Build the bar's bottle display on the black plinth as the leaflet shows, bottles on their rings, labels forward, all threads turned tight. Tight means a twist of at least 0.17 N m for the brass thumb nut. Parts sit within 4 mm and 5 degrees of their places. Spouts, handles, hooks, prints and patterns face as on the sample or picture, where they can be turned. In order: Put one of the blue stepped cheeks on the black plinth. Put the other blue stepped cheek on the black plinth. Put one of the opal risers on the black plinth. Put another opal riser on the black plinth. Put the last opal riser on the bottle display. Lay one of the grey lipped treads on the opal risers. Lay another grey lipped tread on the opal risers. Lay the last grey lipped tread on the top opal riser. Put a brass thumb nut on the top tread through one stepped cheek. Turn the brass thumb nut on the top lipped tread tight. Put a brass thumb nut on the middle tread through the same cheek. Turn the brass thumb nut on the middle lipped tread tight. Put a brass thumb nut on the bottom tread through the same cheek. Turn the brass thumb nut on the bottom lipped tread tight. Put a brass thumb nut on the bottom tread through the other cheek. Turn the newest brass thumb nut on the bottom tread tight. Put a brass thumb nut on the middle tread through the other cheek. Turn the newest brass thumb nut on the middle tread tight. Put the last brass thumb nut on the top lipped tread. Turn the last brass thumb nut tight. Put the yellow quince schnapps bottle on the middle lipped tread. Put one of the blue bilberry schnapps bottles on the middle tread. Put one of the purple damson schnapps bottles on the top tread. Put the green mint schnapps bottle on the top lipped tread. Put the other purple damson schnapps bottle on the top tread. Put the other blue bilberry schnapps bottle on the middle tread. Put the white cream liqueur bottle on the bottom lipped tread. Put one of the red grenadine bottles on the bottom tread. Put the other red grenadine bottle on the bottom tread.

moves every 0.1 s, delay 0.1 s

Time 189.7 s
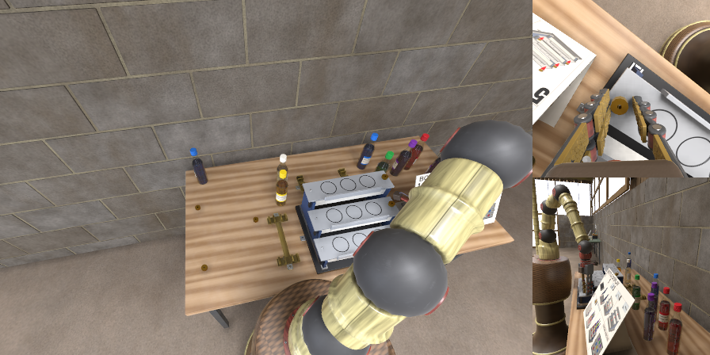C551 R634719360499600499445499416033e586568315

R501498498500439500500
R500498499500438500500
R501499499500438500500
R500499499500439500500
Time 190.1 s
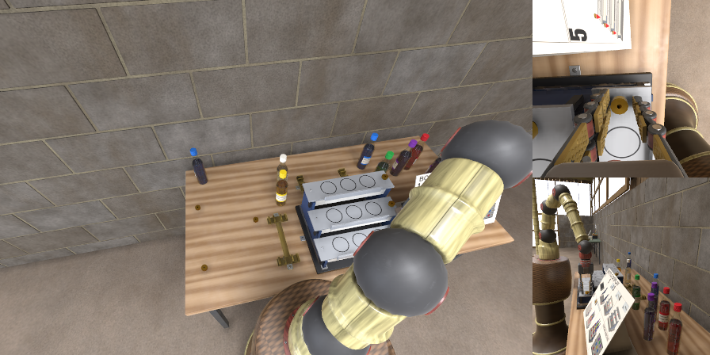C551 R634719360500600499532499405033e587568315

R501498499500439500500
R500498500500439500500
R500498500500439500500
R500498500500439500500
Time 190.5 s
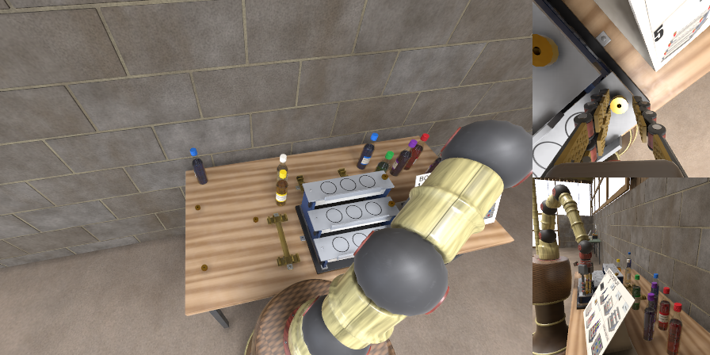C551 R634719361500600499594500466033e587568315

R500498499500439500500e500504500
R499499499500439500500
R499499499500438501500
R499497500500438500500
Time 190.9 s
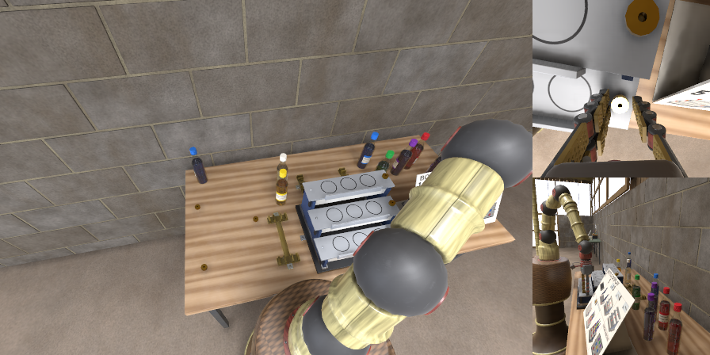C551 R634718361500600499585500552033e586567315

R499499500500443500479
R499499499500464500500
hold
R499498499500498500500
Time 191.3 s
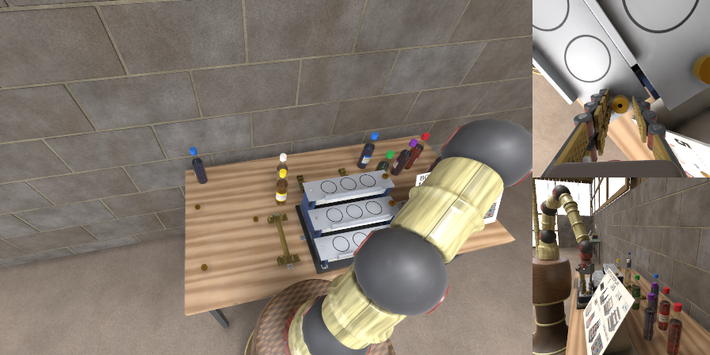C551 R634718361500600499536501593031e586567315

R499498499
hold
hold
hold
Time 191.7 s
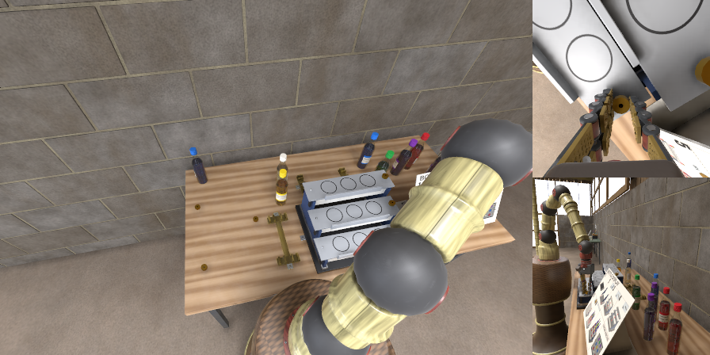C551 R634718361500600499535501594023e586567315

hold
hold
R500498499501504500500
R500498499501525500500
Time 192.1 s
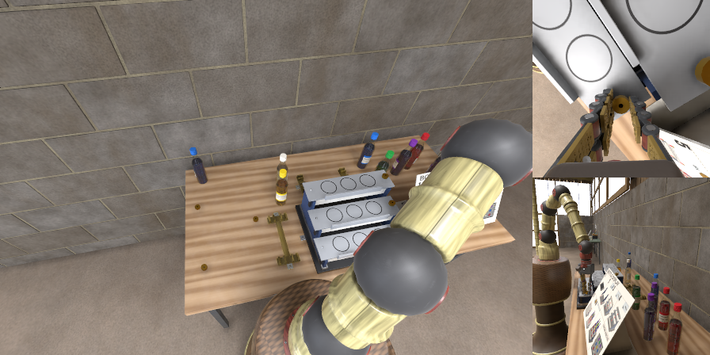C551 R634718361500600499536501593022e586567315

R501498499500548500500
R501498499500559500500
R501498499500561499500
R501498498500561499500
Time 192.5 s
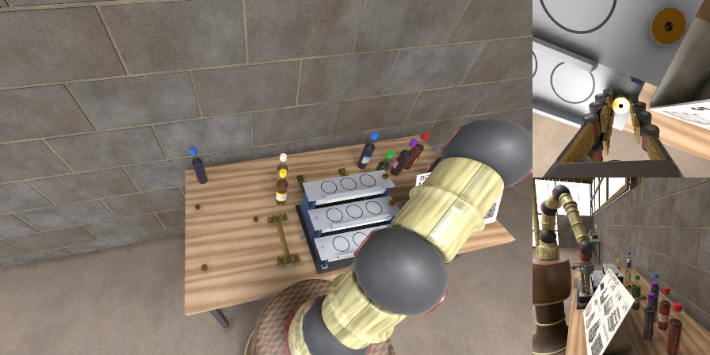C551 R634718361499600499586501550022e587567315

R501498498501562499500
R501498498501562499500
R501498498500562499500
R501498497500561500500
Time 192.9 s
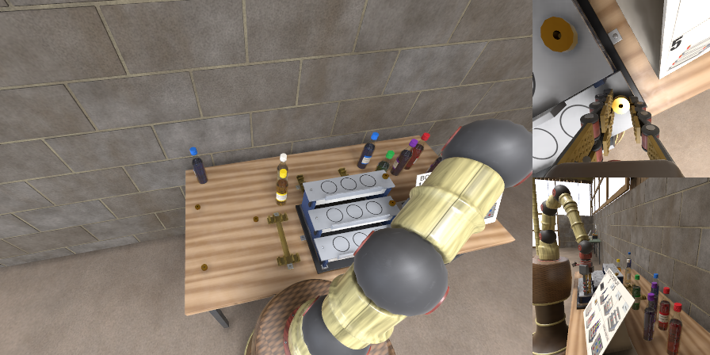C551 R634718361500600499593500463022e587567314

R501498497500561500500
R500498497500562499500
R500498497500562499500
R500498497500561500500
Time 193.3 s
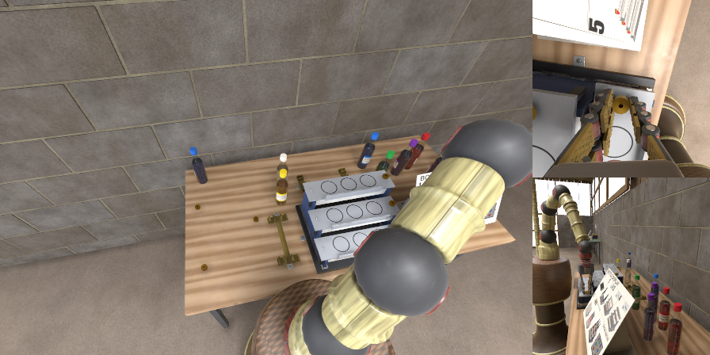C551 R634718360500600500529500404022e587567314

R500498497500561500500
R500497497500562500500
R499497497499562500500
R499497498499562500500
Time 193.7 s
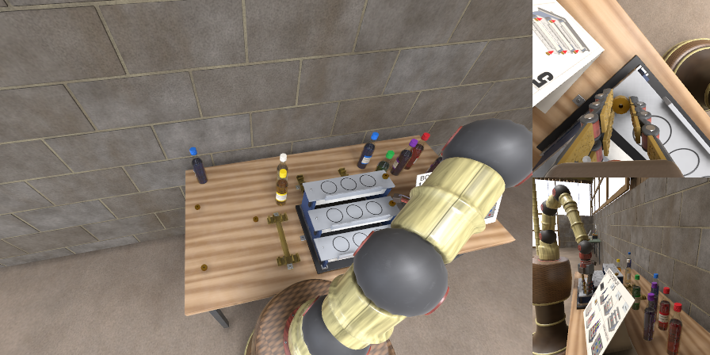C551 R634718360499600500444500417022e586567314

R499497498499562500500
R499497498500561500500
R499497498500561500500
R499497498499562500500
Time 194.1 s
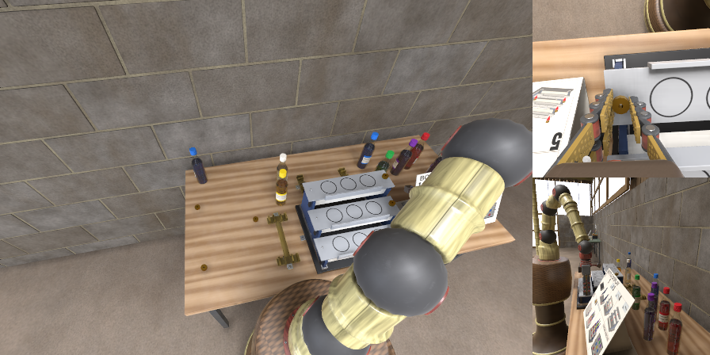C551 R633718361500600500400500493022e586567314

R499497499499558500500
R499497499500537500500
hold
hold
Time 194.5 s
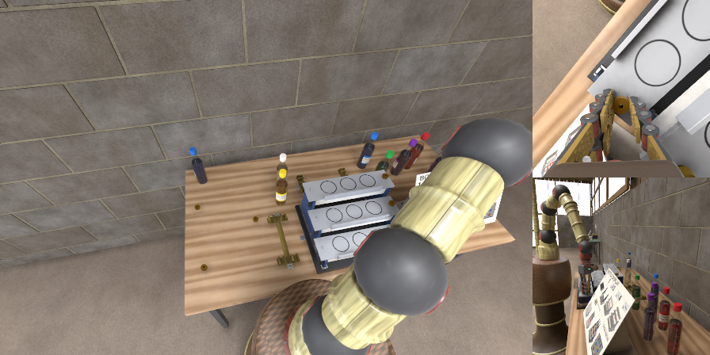C551 R633718361500600500417500556022e586567315

R499497499500500500500
hold
R499497499500500500511
hold
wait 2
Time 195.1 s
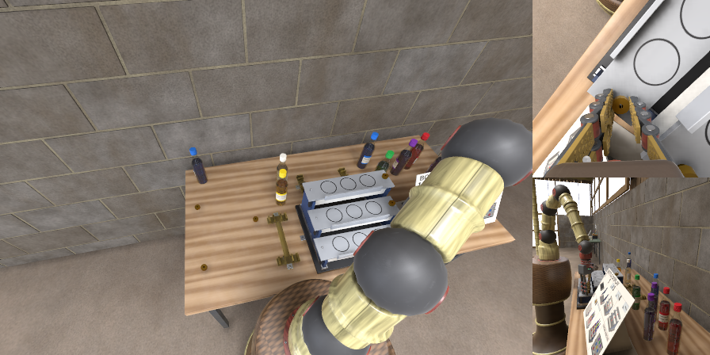C551 R633718361500600500417500556023e586567315

R500499498
hold
R500499499500496500500
R500498499500475500500
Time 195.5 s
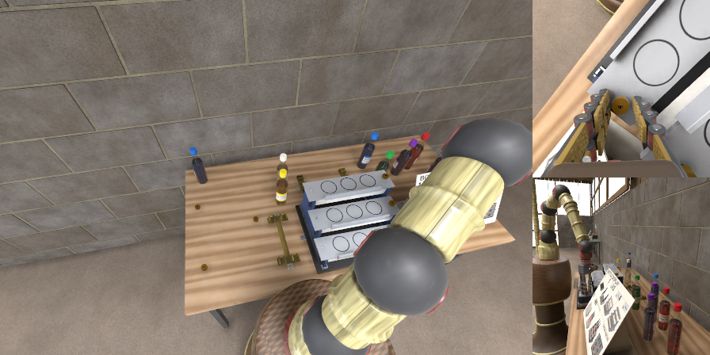C551 R633718361500600500417500556033e586567315

R499498498500452500500
R499498498500441500500
R499498498500439500500
R500498498500439500500
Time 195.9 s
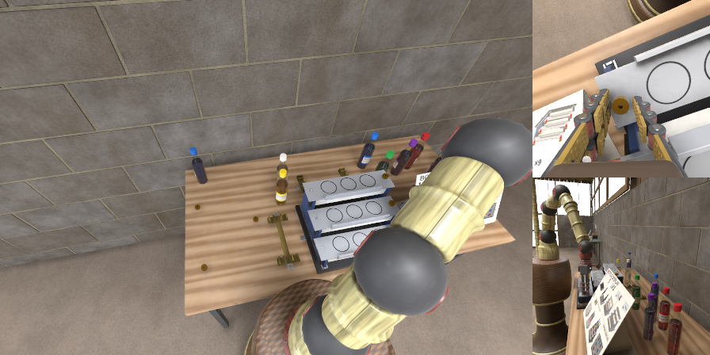C551 R633718361500600499400500502033e586567315

R500498498500439500500
R501499498500438501500
R501499498500438501500
R501498498500439500500
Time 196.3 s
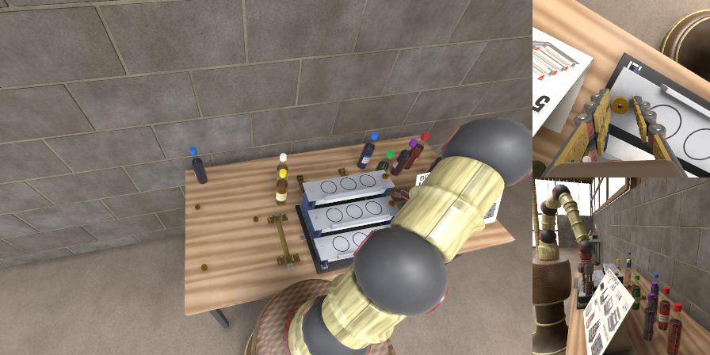C551 R634718361500600499436499423033e586567315

R500498498501439500500
R500498498500439500500
R500498499500439500500
R501498500500439500500
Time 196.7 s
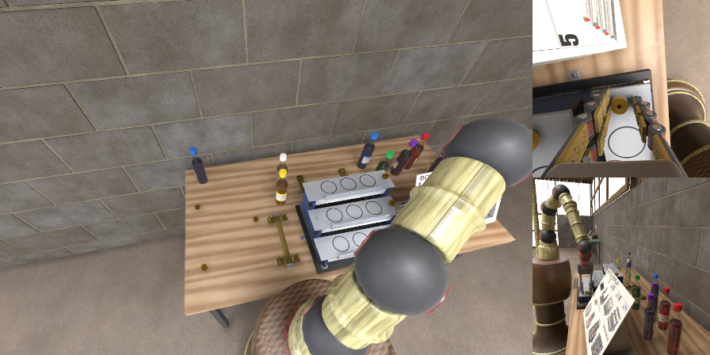C551 R634718360500600499521500402033e587566315

R501499499500439500500
R500499499500439500500
R500498500500438500500
R500498500500438500500
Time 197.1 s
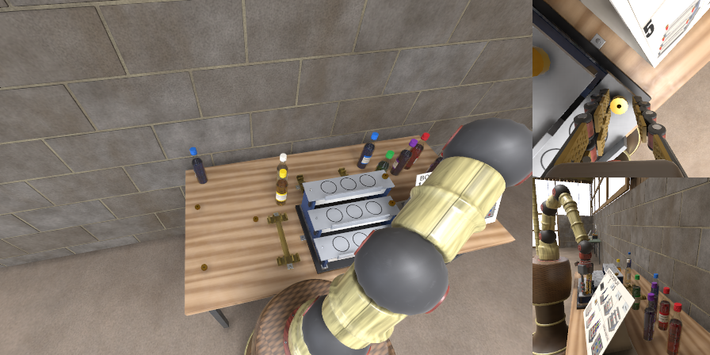C551 R634718360500600499589500455033e587567315

R500498500500439500500
R499498499500439500500
R499498499500439500500
R499499500500439500500
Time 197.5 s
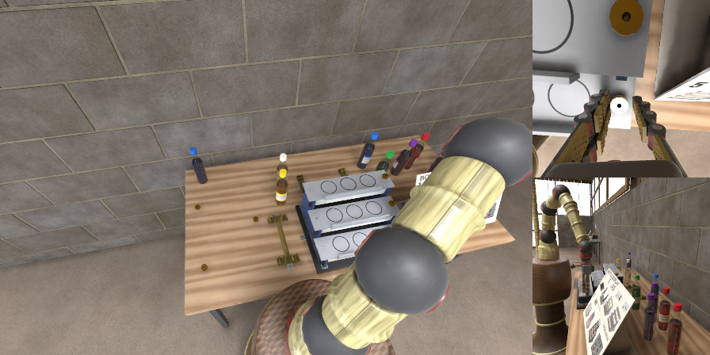C551 R634718361500600499591500542033e587567315

R499499500500443500479
R499499499500463500500
hold
hold
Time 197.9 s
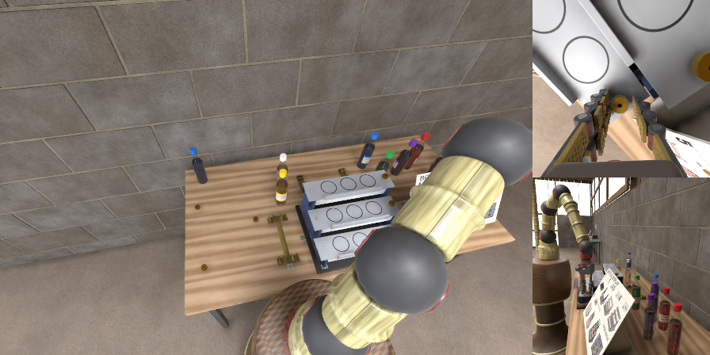C551 R634718361500600499537501593033e587567315

hold
hold
hold
hold
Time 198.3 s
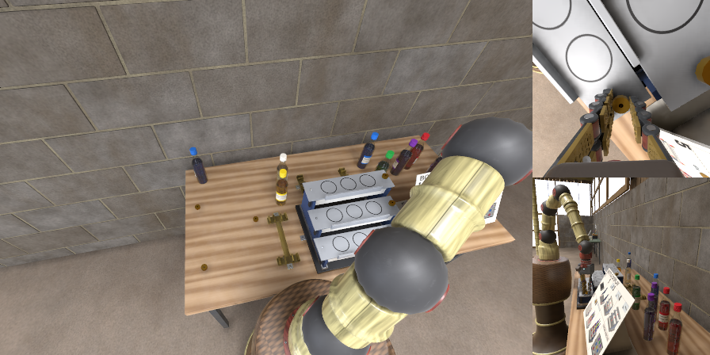C551 R634718361500600499535501594022e587567315

hold
hold
R500498500500504500500
R500498499500525500500
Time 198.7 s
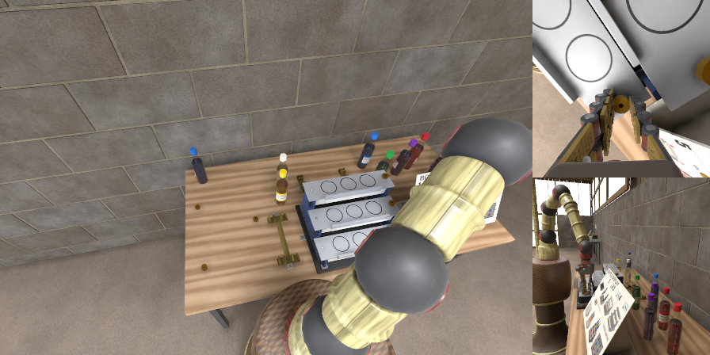C551 R634718361500600499535501594022e587567315

R501498499501547500500
R501498499500559500500
R501498499500562500500
R501498499500562500500
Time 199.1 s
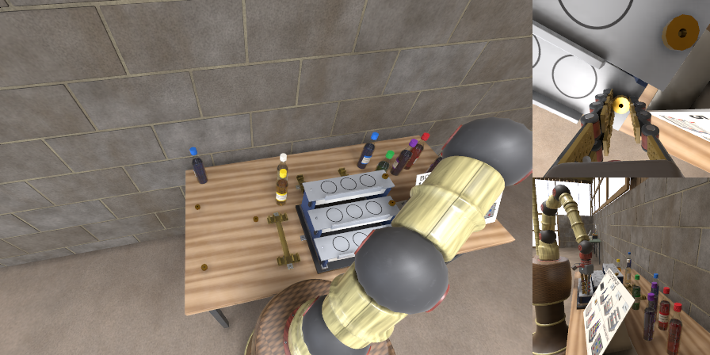C551 R634718361500600499580501560022e587567315

R501498498500562499500
R501498498500562499500
R501498498500562499500
R501498498500562499500
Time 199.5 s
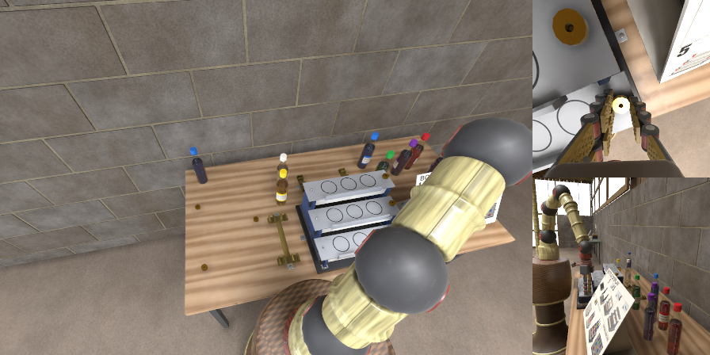C551 R634718361499600499597501474022e587567315

R501498497500562499500
R501498497500561499500
R501498497500561499500
R501498497499562499500
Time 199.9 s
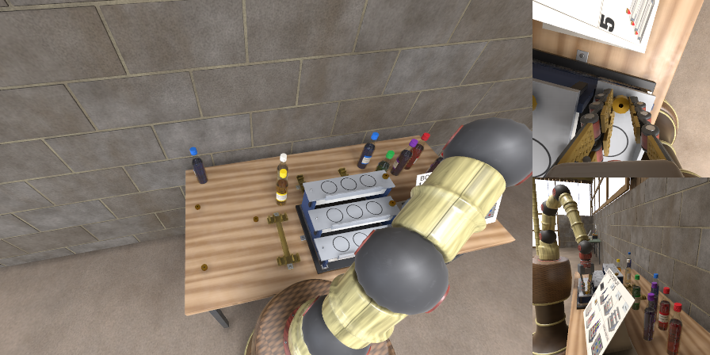C551 R634718360499600500530500405022e587567314

R500498497499562500500
R500498497499562500500
R500498497499562500500
R500498497499562500500
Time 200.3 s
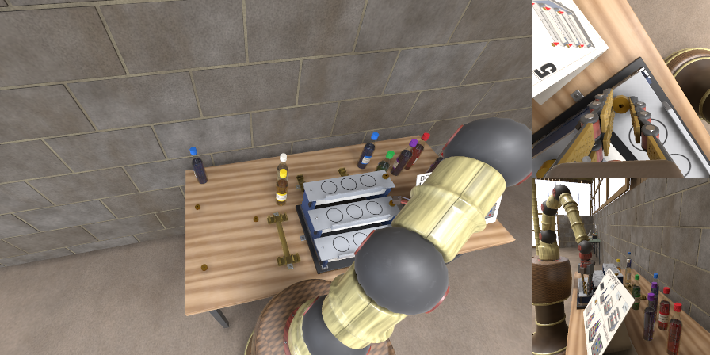C551 R634718361499600500453500411022e587566314

R499498497499562500500
R499498497499562500500
R499498498499562500500
R499498498499562500500
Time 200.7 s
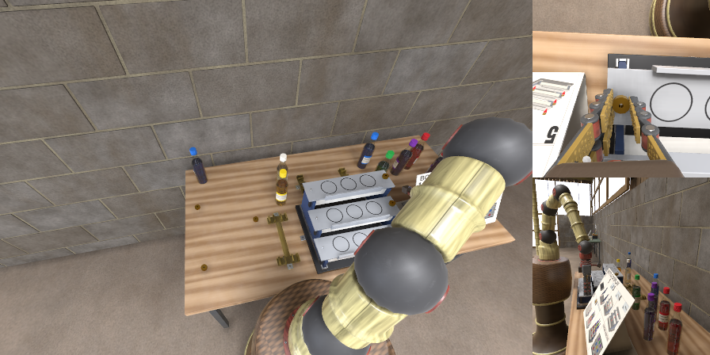C551 R634718361500600500402500482022e587566314

R499498498500557500500
R499498498500536500500
R499498498500514501500
hold
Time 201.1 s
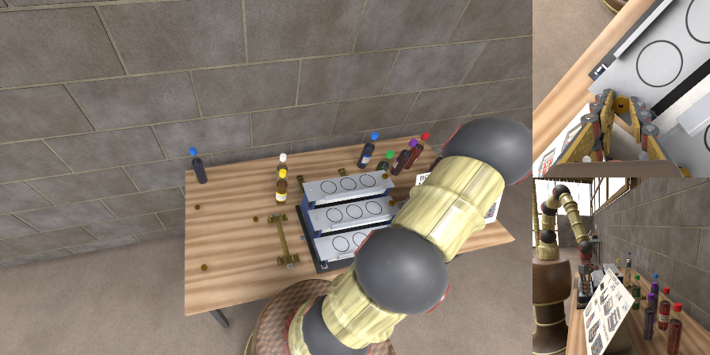C551 R634718361500600500417500555022e586567315

hold
R498497498500500501511
hold
hold
hold
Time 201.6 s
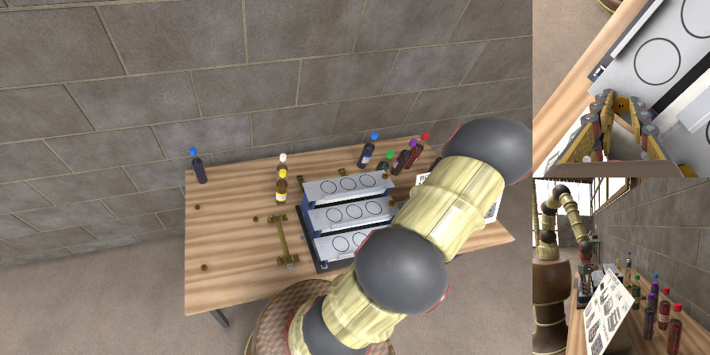C551 R633718361500600500417500556023e586566315

R500498499
hold
R500499499500495500500
R499499498500475500500
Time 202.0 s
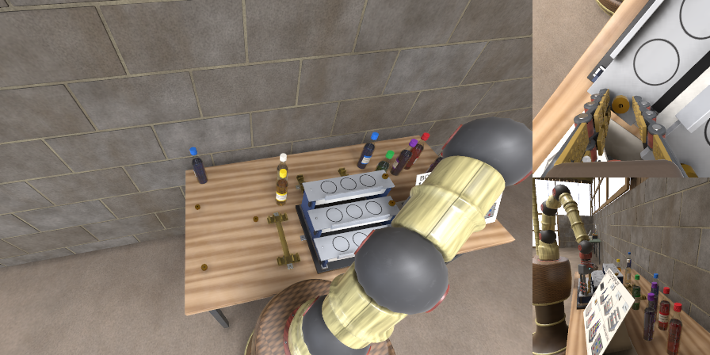C551 R634718361499600500417500556033e587567315

R499498498500453500500
R499498498500441500500
R500498498500439500500
R500499498500439500500
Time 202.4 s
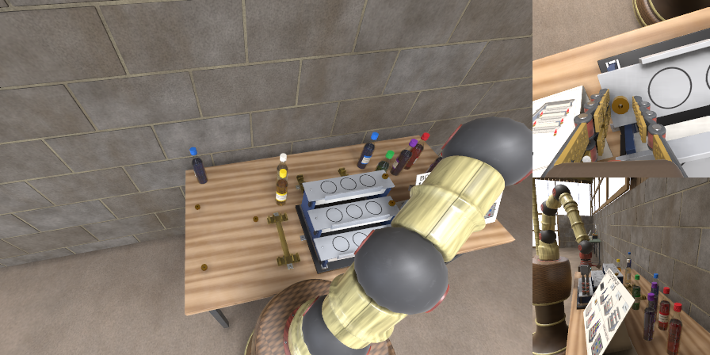C551 R633718361500600499400500491033e587566315

R500499498500439500500
R500498498500438500500
R500498498500438500500
R501498498500439501500
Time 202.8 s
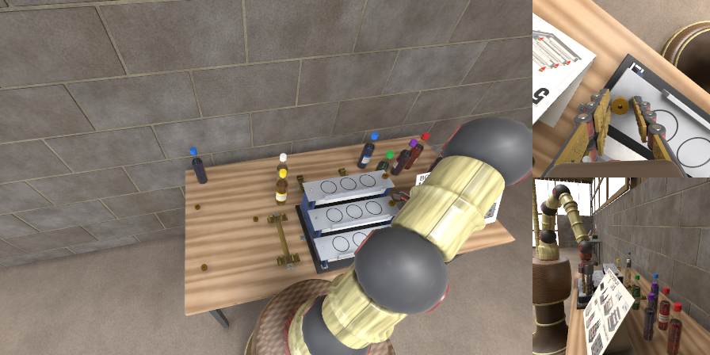C551 R633718360500600499446499416033e587566315

R501498498500439501500
R501498499501439500500
R500499499501439500500
R500499499500439500500
